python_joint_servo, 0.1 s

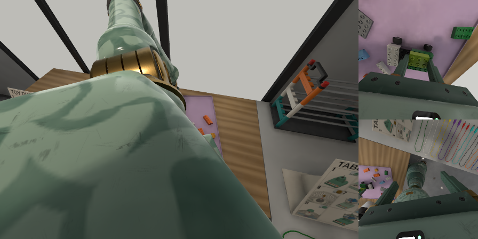R joints 128 34 -97 105 -98 116 -148, 391 -130 521, 0 0 -100, 0 -100 0, 110. L joints 10 98 -71 95 105 -29 -15, 175 594 87, 1 -1 -100, 28 96 0, 46. Torso joints 420. Base. Head 73 55. Camera 61 69 686, 17 55 -82, 96 -29 0
right.servo_j([2.235, 0.591, -1.697, 1.834, -1.712, 2.028, -2.587])
right.gripper.move(0.110)
left.servo_j([0.178, 1.703, -1.248, 1.658, 1.835, -0.499, -0.264])
left.gripper.move(0.046)
torso.move(0.420)
base.move(0.000, 0.000, 0.000)
head.move(1.277, 0.962)

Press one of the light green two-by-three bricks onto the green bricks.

left.servo_j([0.177, 1.704, -1.249, 1.660, 1.833, -0.496, -0.262])
left.gripper.move(0.035)
